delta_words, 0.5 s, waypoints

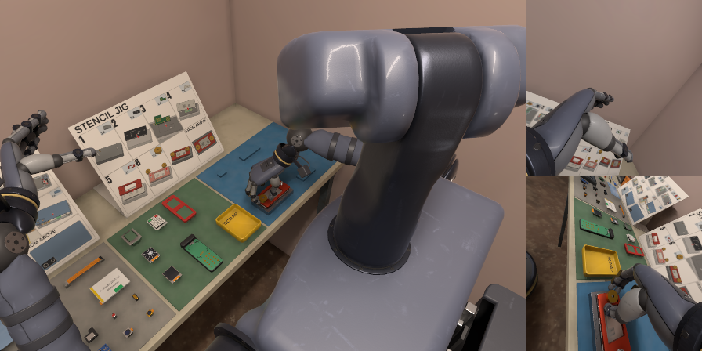R 1 779 699, 1 100 1, -97 1 -24, 25, tips 15 26 124, 24 67 125, 6 66 126, -10 41 66, -21 39 59. L -354 383 492, 49 9 87, 82 29 -49, 96, tips 15 12 123, 21 -106 124, 4 -106 125, -13 -107 122, -28 -104 102. Base. Camera 824, 0 70 71, 100 0 0

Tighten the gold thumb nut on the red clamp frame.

R left 1 up 1 cw 3 tipleft 1 close 22t501517496i499491498m500491496r500500497l501500498 L right 0 B500500500
